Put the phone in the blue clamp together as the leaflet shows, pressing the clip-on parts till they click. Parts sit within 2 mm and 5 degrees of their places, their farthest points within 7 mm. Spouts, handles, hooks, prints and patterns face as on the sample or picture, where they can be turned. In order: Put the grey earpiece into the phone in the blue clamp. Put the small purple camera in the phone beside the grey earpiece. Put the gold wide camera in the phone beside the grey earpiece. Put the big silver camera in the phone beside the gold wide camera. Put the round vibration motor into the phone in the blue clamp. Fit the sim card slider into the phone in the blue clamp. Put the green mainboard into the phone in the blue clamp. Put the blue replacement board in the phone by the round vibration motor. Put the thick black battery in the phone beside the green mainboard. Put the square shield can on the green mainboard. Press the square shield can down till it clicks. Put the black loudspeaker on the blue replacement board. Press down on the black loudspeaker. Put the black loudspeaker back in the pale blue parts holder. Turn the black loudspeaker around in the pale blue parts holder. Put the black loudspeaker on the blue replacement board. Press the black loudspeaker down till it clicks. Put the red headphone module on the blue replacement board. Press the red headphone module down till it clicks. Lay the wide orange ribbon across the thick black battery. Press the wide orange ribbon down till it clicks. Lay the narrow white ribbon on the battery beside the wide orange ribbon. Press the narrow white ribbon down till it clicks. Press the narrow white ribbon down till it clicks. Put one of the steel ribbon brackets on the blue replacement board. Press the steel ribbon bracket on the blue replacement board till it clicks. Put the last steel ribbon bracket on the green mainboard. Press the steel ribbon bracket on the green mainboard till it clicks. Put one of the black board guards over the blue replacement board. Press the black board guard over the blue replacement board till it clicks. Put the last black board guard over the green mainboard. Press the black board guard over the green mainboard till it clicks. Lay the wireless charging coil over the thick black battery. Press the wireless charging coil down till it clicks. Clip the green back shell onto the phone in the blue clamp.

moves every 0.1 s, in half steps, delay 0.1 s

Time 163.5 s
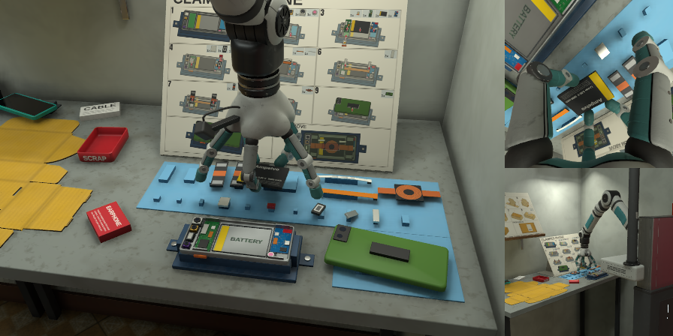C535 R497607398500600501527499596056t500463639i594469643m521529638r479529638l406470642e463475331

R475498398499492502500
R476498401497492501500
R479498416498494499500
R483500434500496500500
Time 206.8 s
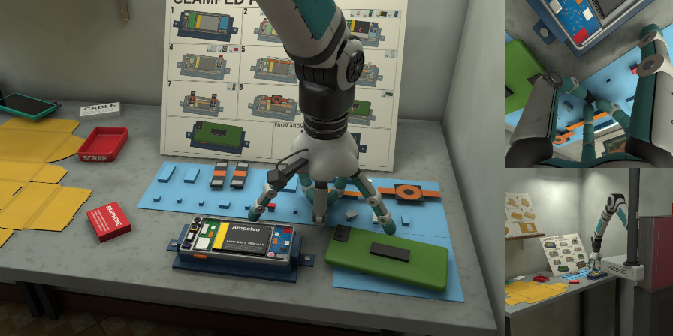C535 R521617391501600503518497598021t500482632i601467638m511515633r489515633l398467638e476483330

Rt500498500m501501499r499501500
Rt500497500i505498497m502502500r498502500l496499497
Rt500498500i508497494r499502500l493498494
Ri508497493m501501500l492497493
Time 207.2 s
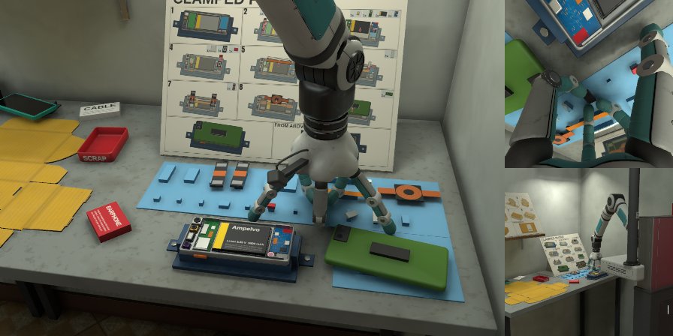C535 R521617391501600503518497598024t500480632i603467638m511516632r488516633l397466637e476483330

R500496500502496501500l493498494
R504490502502492501500
R510488507504486500500i507498493l497499498
R515492515507480499500
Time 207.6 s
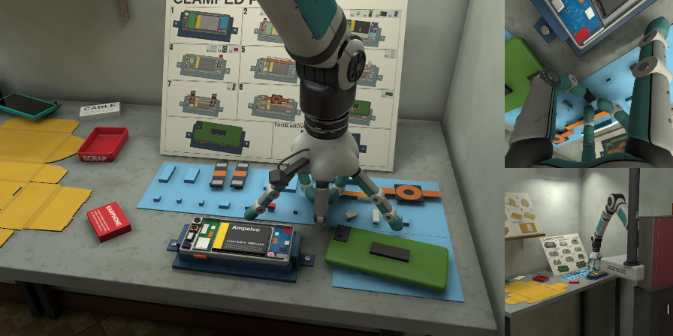C535 R522616391500600504514496599027t500479632i607465635m512517633r487517633l388464630e477483330

R517500516507478499500
R513506514507482499500i504499496
R508506506504488500500i504499496
hold
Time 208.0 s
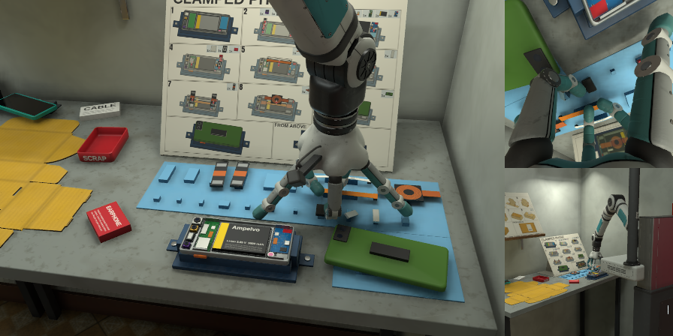C535 R525617395500600509500491600027t500479632i609465632m512517633r487517633l387463629e478485330

hold
hold
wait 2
R498500499504500500500
R497500501507500499500
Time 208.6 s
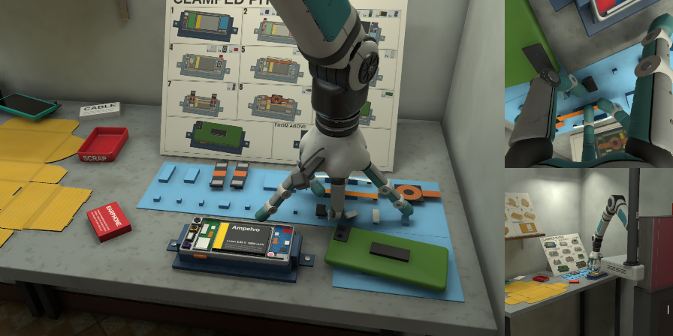C535 R525617395500600509499491600027t500479632i609465632m512517633r487517633l387463629e478485330

R497500501
R497498501
R496498500
hold
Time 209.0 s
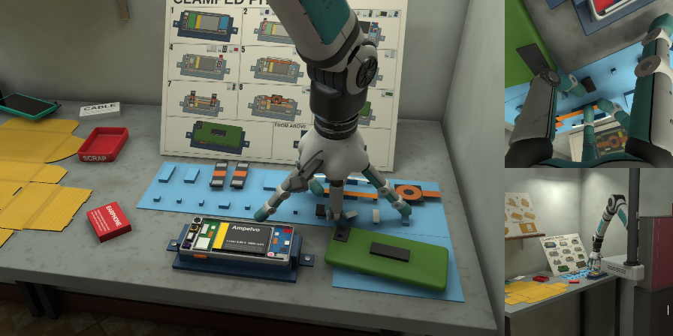C535 R524617396500599512499488599027t500479632i609465632m512517633r487517633l387463629e478485330

hold
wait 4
R498500499
hold
R496498498
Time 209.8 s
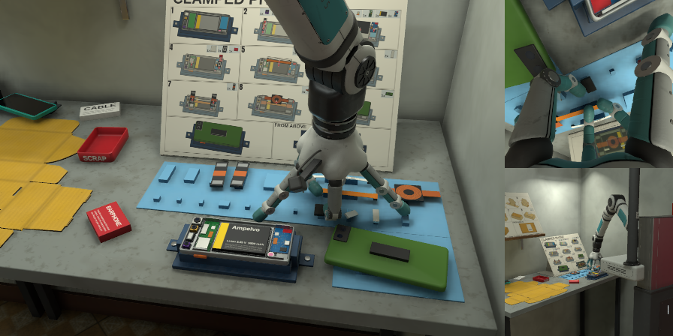C535 R524617396500599512499488599027t500479632i609465632m512517633r487517633l387463629e478485330

hold
R498498499
hold
hold
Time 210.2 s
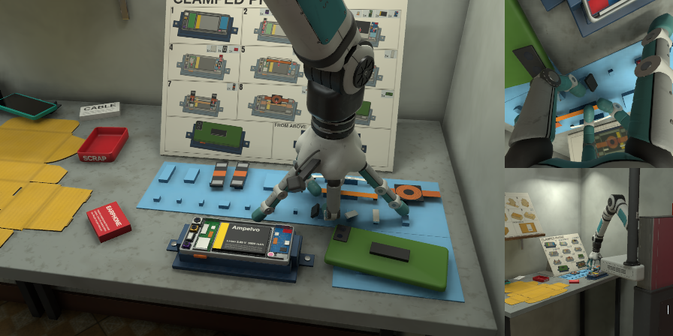C535 R524617396500599512499488599027t500479632i609465632m512517633r487517633l387463629e478484330

hold
hold
hold
hold
R492494498500504500500t500503500i503499497m498497500r502497500
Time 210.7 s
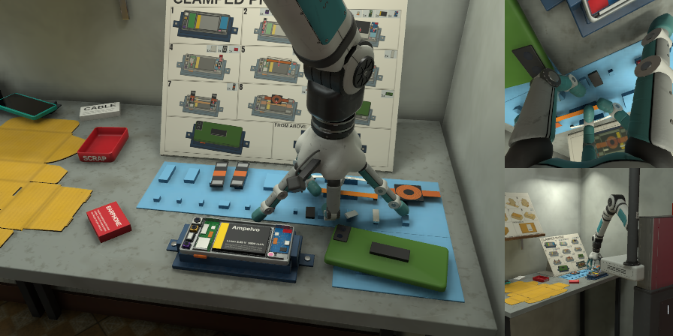C535 R524617396500599512499488599027t500479632i610465632m512517633r487517633l387463629e478485330

R485490499500512500500t500505500m497496500r503496500
R474492498500524500500m497496500r503496500
R466498496500536500500m499498500r501498500
R467502494500536500500t500504497i502499498m497496497r503496497l501500501
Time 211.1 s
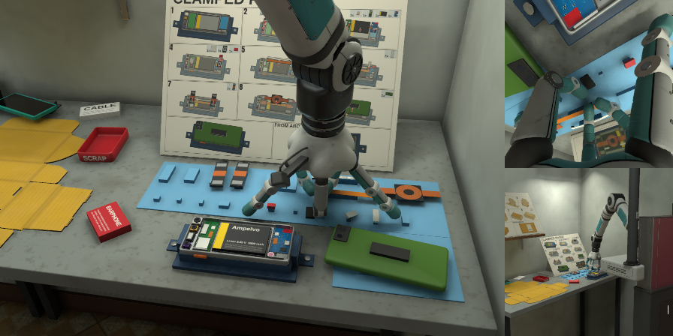C535 R519616396502599512516488598018t500483632i609465633m510514633r490514633l387463629e475482330

R473504495502530501500t500501500i504499497m499499500r501499500l500500499
R484506496502518501500t500502498i503499497m498498498r502498498l501500500
R495508497t500506496i500500499m496495496r504495496l502501502
R502510496t500499501i502499498m501500500r500500501l498499498
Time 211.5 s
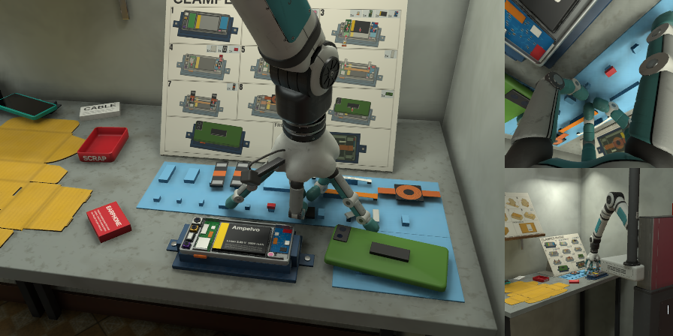C535 R515618395504599512530487595013t500486631i611464631m508512631r492512631l391464632e473481330

R505506498t500502499i499500501m499498499r502498499l498500498
R505502498t500505497i495501504m497496497r504495496l501501501
R504502497t500499502i501500499m501502502r499501501l496499496
R505502496l494499494
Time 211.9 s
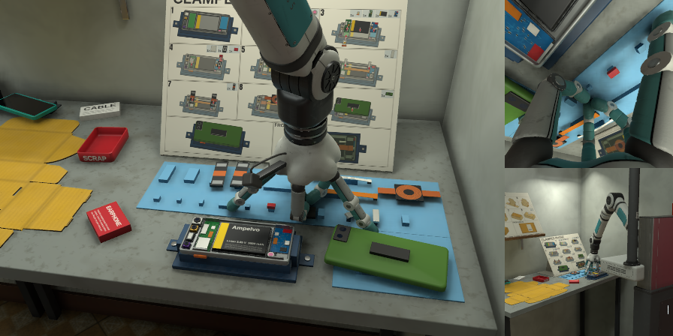C535 R516619395504599512530487595004t500490628i611464631m507508629r493508630l392464633e473482331

Ri502499498r498504503l493499494
R504502497t500497503l493499493
Rt500496503l493499493
Rl497499497
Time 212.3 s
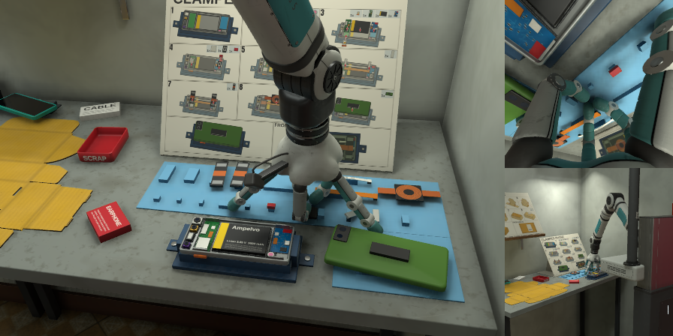C535 R516619395504599512530487595011t500488630i613463629m509512632r492511632l388464630e474482331

Rt500495504
hold
Rt500495504l499499499
Rt500495505
Rt500495505
Rt500494505
R499500497t500494505
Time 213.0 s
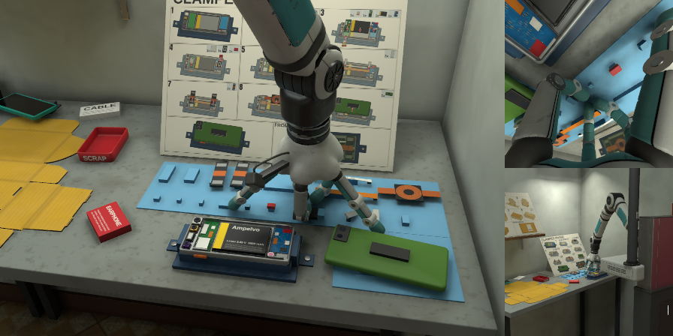C535 R517619395504599512530487595012t500487631i613463629m509512632r491512632l387463629e474482331

R497498496
R497496496t500495505
R495496497
R494500499
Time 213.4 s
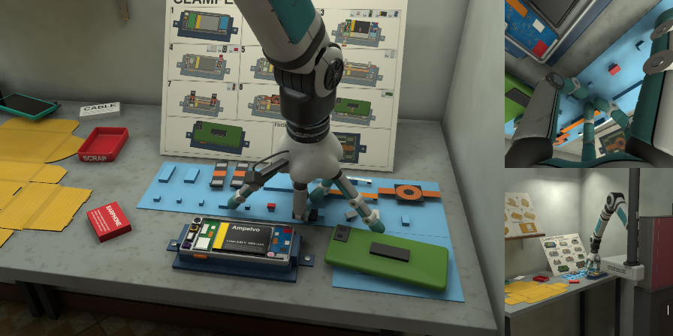C535 R516618395503599512530487595015t500483635i613463629m509512632r491512632l387463629e473481330

R494504499
R496508498t500499501
R499512497t500499501
Rt500499501
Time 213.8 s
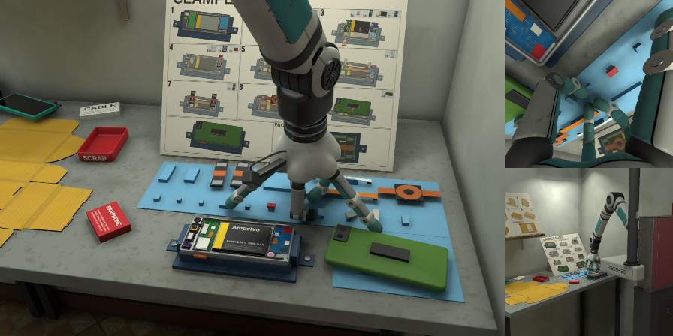C535 R516618395504599512530487595013t500485633i613463629m509512632r491512632l387463629e473481331

R502508496
R504508497
R504506497
R502506496t500496504
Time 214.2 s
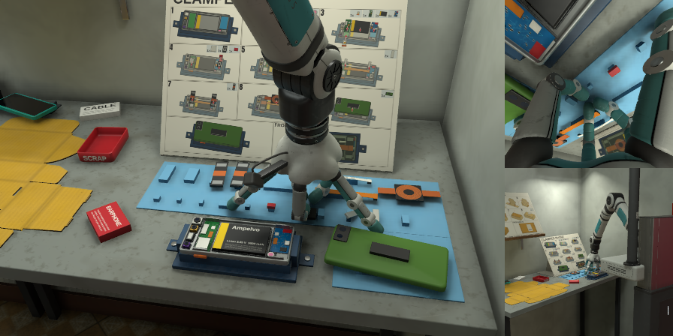C535 R516619395504599512530487595012t500487631i613463629m509512632r491512632l387463629e474482331

hold
hold
Rt500495505
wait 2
R502502496t500494505
R502500496t500494505
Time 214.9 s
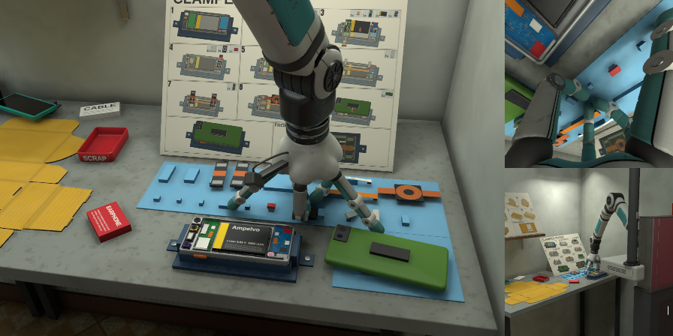C535 R516619395504599512530487595012t500487631i613463629m509512632r491512632l387463629e474482331

R502500496t500494505
R503502495
R505502496
hold
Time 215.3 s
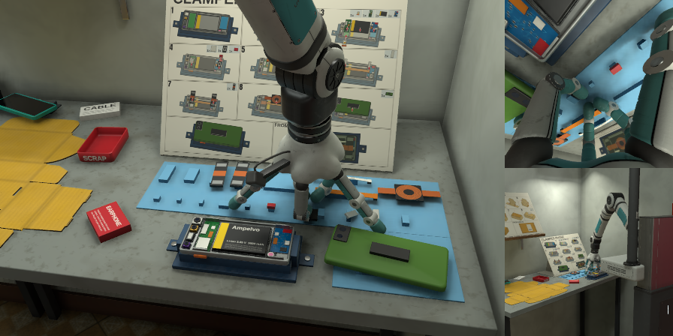C535 R517618395503599512530488595014t500484633i613463629m509512632r491512632l387463629e474482330

R504500497t500497503
R501498498
R501494498
R498492499t500499501
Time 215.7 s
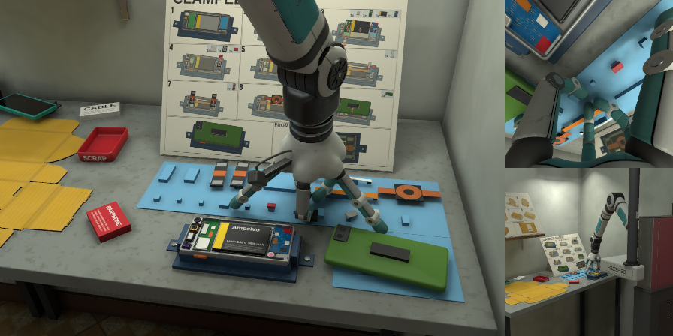C535 R517618395503599512530488595015t500483635i613463629m509512632r491512632l387463629e474481330

R494492499
R491494500t500502497
R491498500t500503497
R494502499
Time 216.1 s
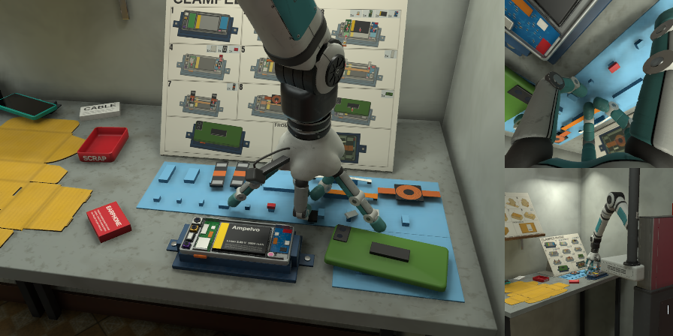C535 R516616395503599512530487595015t500483634i613463629m509512632r491512632l387463629e473480330

R496504498
R499506497
R499508497
R501508498
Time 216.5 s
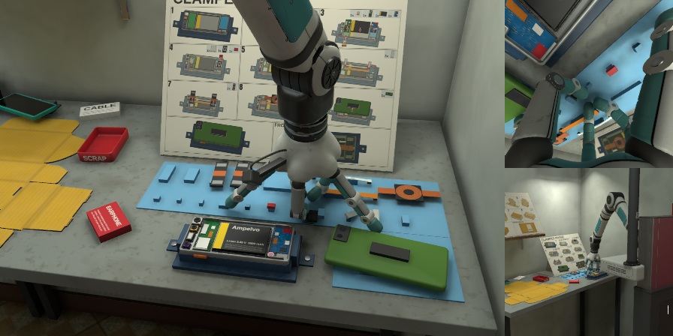C535 R515618395503599512529487595014t500485633i613463629m509512632r491512632l387463629e473481330

hold
R501502498
hold
hold
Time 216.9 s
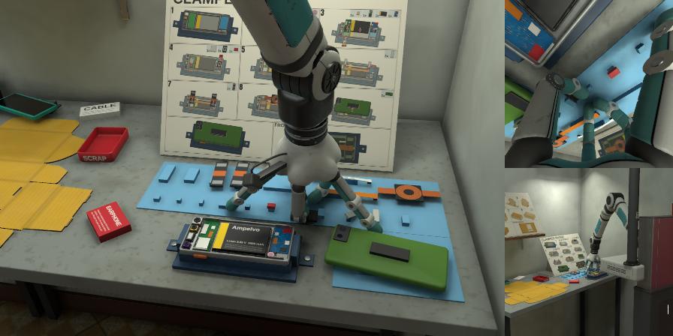C535 R516619395503599512529487595013t500485633i613463629m509512632r491512632l387463629e474482331

hold
R498500499
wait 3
R502498496
hold
R505498496
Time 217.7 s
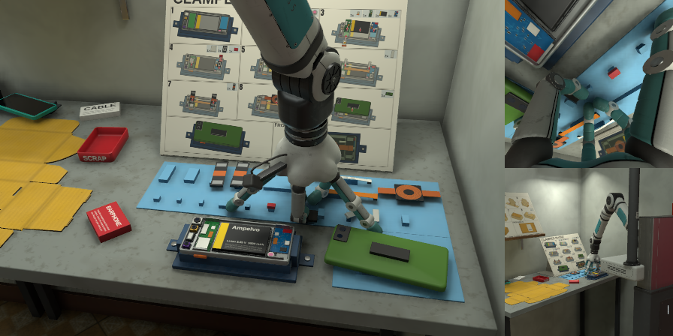C535 R516619395503599512529487595013t500485633i613463629m509512632r491512632l387463629e474482331

hold
hold
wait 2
R504498497
R504496497
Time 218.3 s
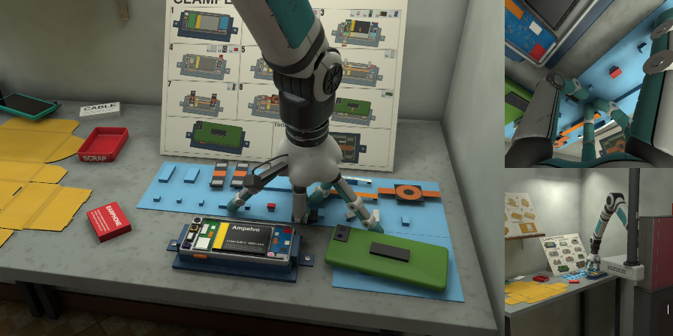C535 R516619395503599512530487595013t500485633i613463629m509512632r491512632l387463629e474482331

hold
R504494497
R504494497t500501499
R504494497
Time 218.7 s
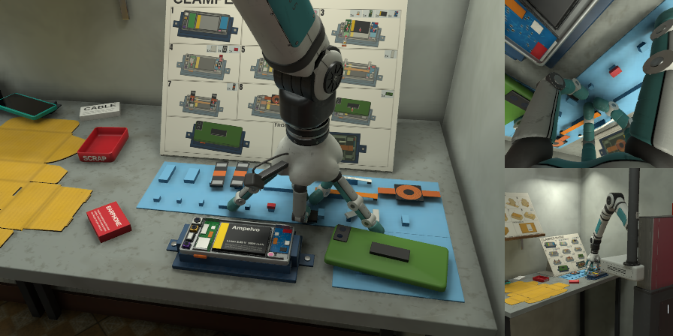C535 R516619395503599512530487595013t500485633i613463629m509512632r491512632l387463629e474482331

R504494497
R504492497
hold
hold
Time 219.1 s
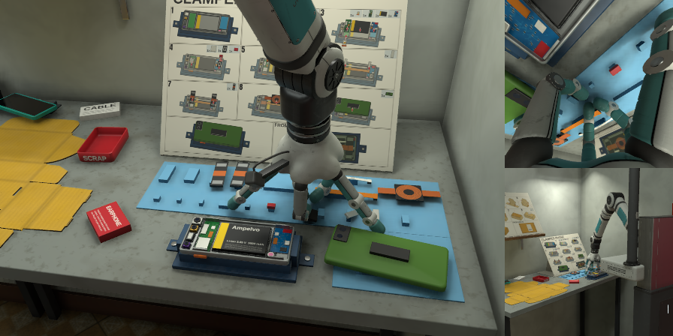C535 R516618394503599512530487595013t500486632i613463629m509512632r491512632l387463629e474481330

hold
Rt500500501
hold
hold
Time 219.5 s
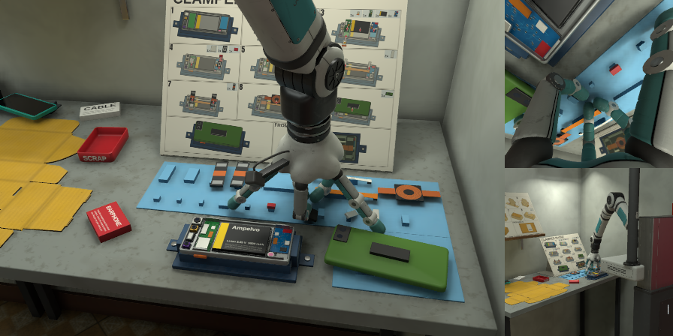C535 R516618394503599512530487595013t500486632i613463629m509512632r491512632l387463629e474481330

Rt500499501
hold
R505498498
R505496498
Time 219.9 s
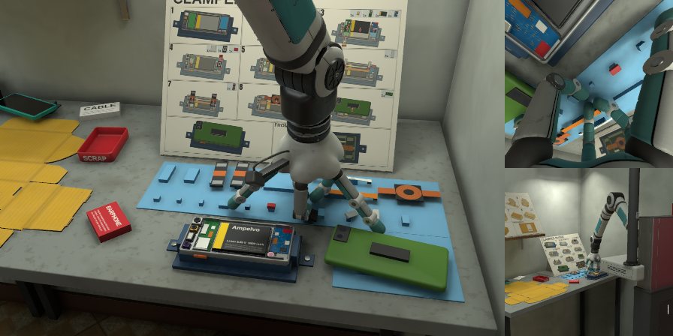C535 R516618394503599512530488595013t500486632i613463629m509512632r491512632l387463629e474481330

R508496498t500499501
R508496498
R508496498
R511496497
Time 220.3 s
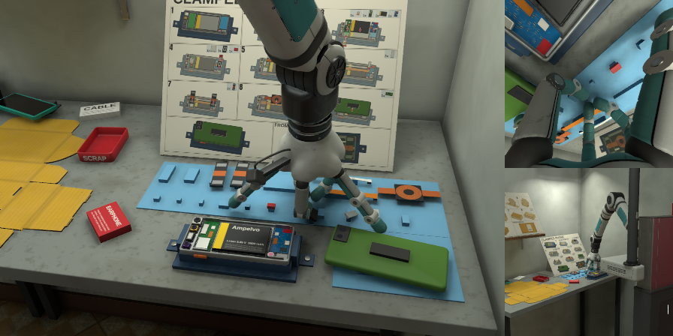C535 R517617394503599512530488595013t500486632i613463629m509512632r491512632l387463629e474481330

R511496497
R509498496t500498502
R506500497t500498502
R506500497t500498503
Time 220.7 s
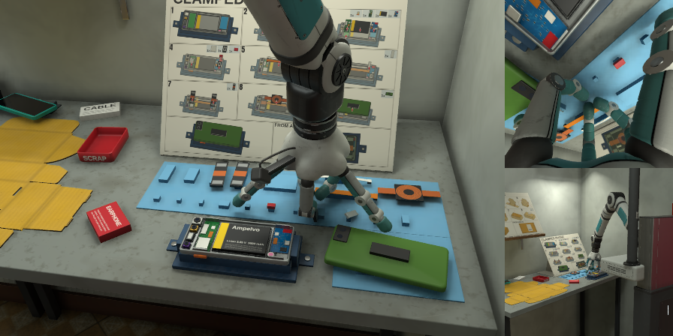C535 R519616394503599512530487595012t500487631i613463629m509512632r491512632l387463629e474481329

Rt500497503
R504500497t500497503
R504500497t500497503
R505500496
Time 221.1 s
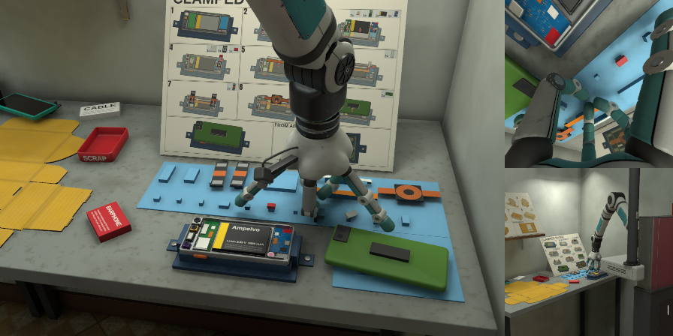C535 R520616394503599512529487595013t500486632i613463629m509512632r491512632l387463629e475481329

R505500496t500497503
R505500498
R505500498
R505502496
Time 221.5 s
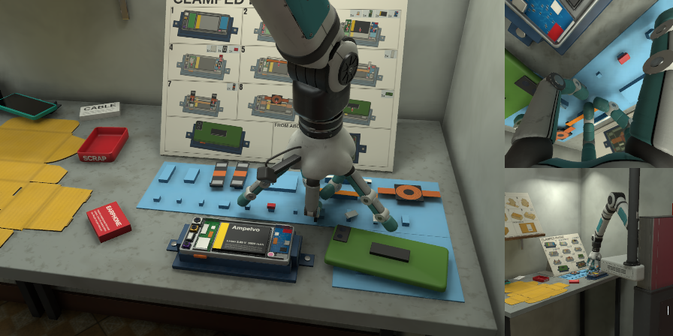C535 R521616394503599512529487595013t500485633i613463629m509512632r491512632l387463629e475481329

R505502496
R506502497
R512500495
R514496494
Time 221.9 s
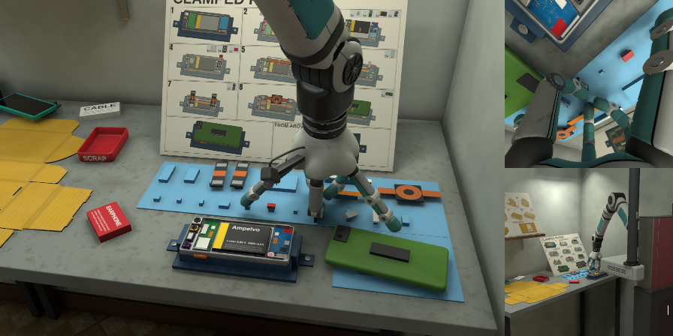C535 R522616393503599512530487595013t500485633i613463629m509512632r491512632l387463629e476481329

R517494493t500498501
R517490493t500501498
R512492495t500502498
hold
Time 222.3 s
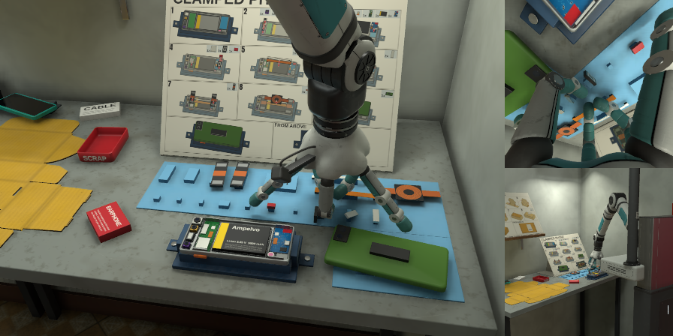C535 R526615392503599512530487595014t500484634i613463629m509512632r491512632l387463629e477482328

hold
hold
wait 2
R488500501498500499500
R478500502496500500500
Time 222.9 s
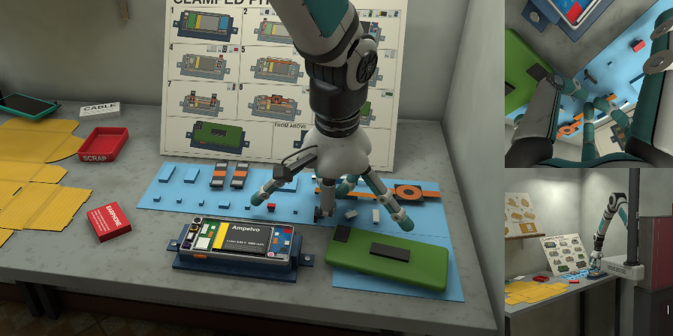C535 R526615392503599512530487595013t500485633i613463629m509512632r491512632l387463629e477481328

R471500503495500502500
R469500504495500502500
R471502503495500502500
R478504502
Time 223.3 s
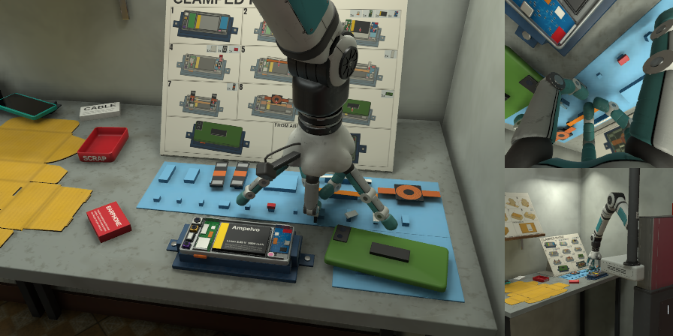C535 R519615393503600508530492595013t500485633i613463629m509512632r491512632l387463629e475481329

R488508501
R496512500
R504508497
R508502498
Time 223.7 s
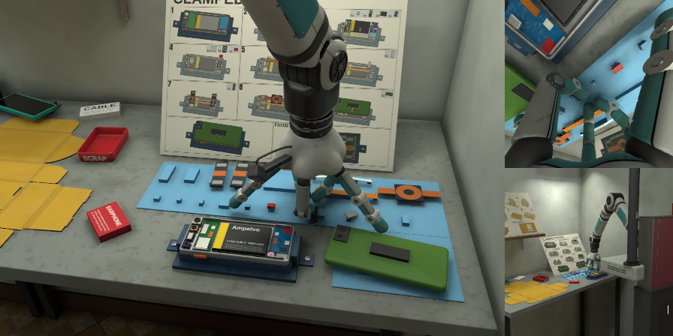C535 R517617394502600507530493595013t500485633i613463629m509512632r491512632l387463629e474482331

R509498496500500500500
R506498497
R504498497
R504498497
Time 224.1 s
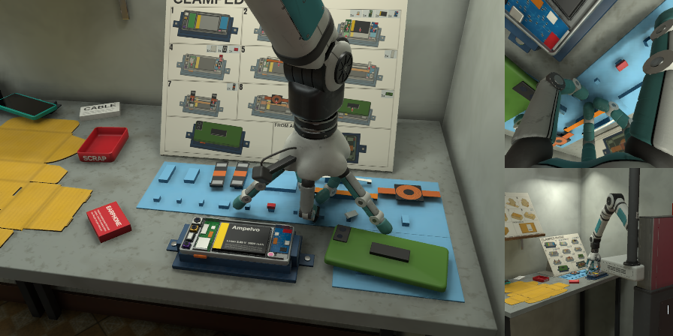C535 R519617394502600507530493595013t500485633i613463629m509512632r491512632l387463629e475483331

R506498497
R509498496
R509496496
R508498498
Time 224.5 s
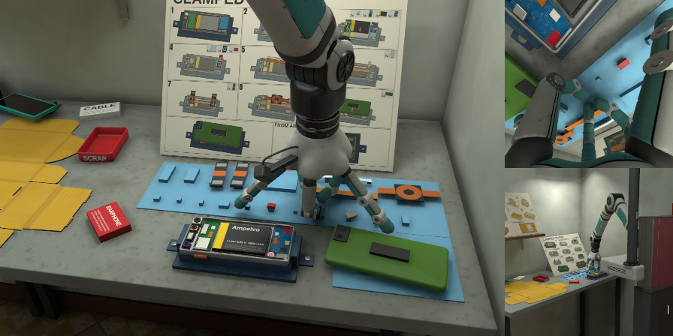C535 R520617393502600507530493595013t500486632i613463629m509512632r491512632l387463629e475483331

R506498497
R505498496
R505498496
R505498498
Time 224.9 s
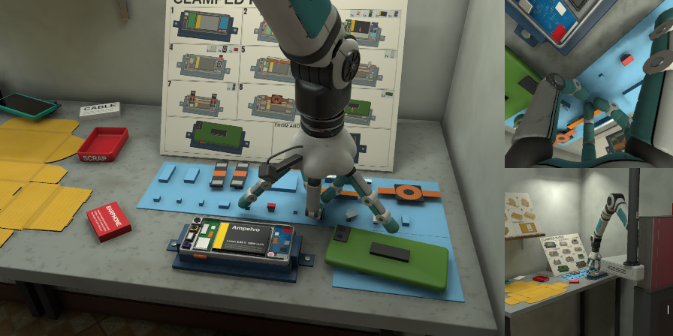C535 R521617393502600507530493595013t500486632i613463629m509512632r491512632l387463629e476483330

R506498501t500499501
R505500503
R504500505
R503500504
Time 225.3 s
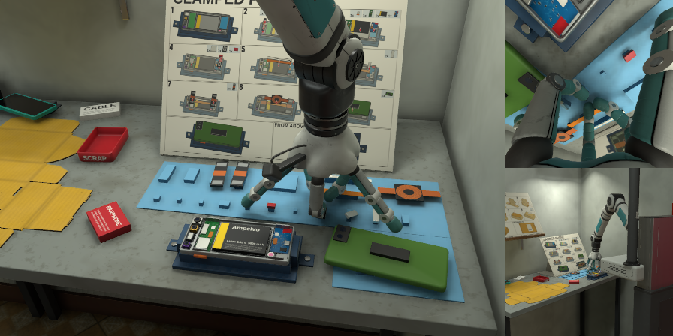C535 R522617394502600507530493595013t500486632i613463629m509512632r491512632l387463629e476483330

R501500503
R502498501
R500496500t500498501
R501494498
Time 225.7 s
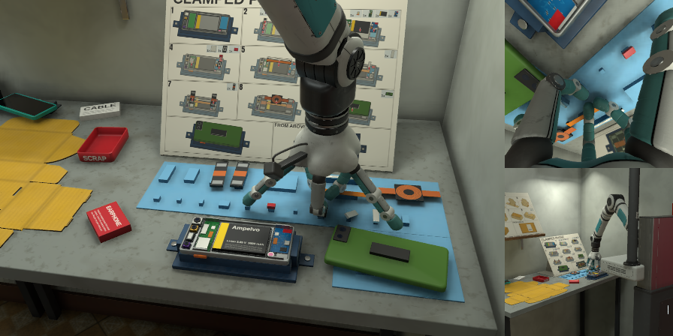C535 R523616395502600507530493595013t500486632i613463629m509512632r491512632l387463629e476484331

R501490498t500499501
R504488497t500501500
R507490495
R512494495
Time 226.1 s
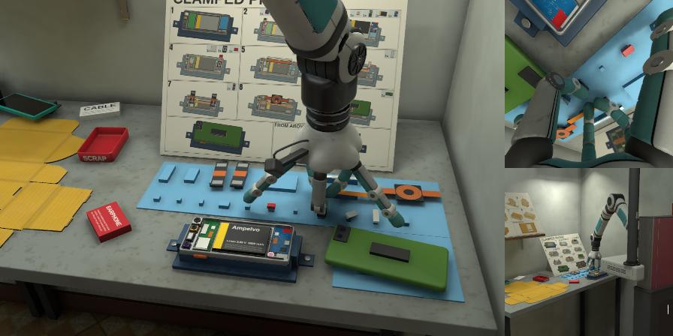C535 R523615394502600507530493595013t500485633i613463629m509512632r491512632l387463629e476483330

R514496494
R513496493
R507496495
hold
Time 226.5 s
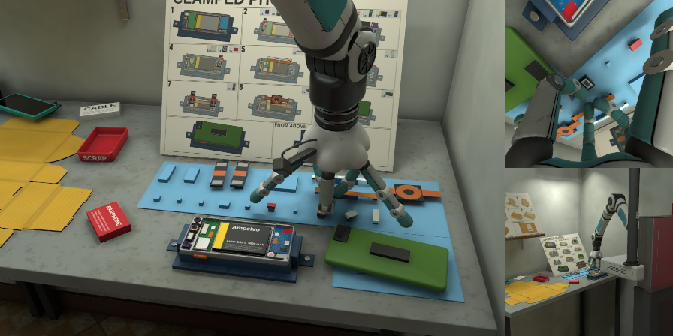C535 R526614393502600507530493595013t500485633i613463629m509512632r491512632l387463629e477483330

R501498498
hold
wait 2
R492500494495498502500t500497499m502503500r498503500
R484502487492494502500t500493499m504506500r496506500
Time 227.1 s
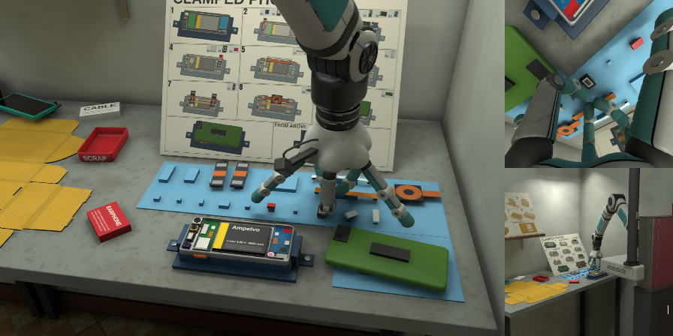C535 R525614393502600505529494596014t500485633i613463629m509512632r491512632l387463629e477484330

R482502483492494502500t500492500m504506500r495507500
R483500484492494502500
R489500492
hold
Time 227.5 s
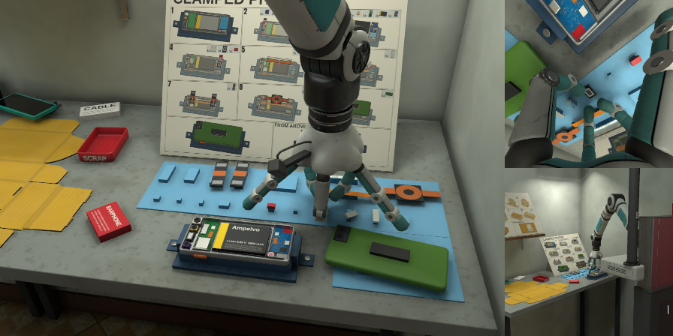C535 R522615390500600500525500597029t500477633i613463629m513518632r487518632l387463629e476483330

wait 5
R498498499
hold
hold
hold
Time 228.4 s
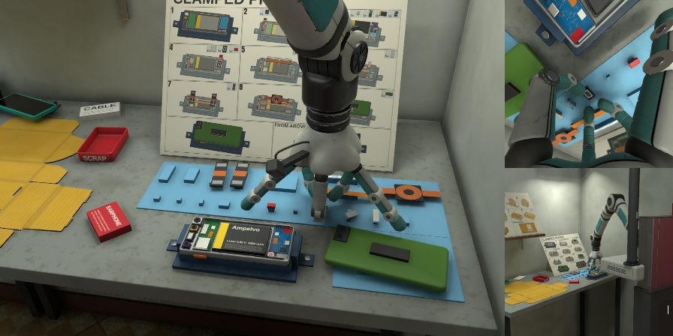C535 R522615390500600500525500597030t500477633i613463629m513518632r486519632l387463629e476483330

R501502498
R501506498
R499510497
R499508497
R499504497
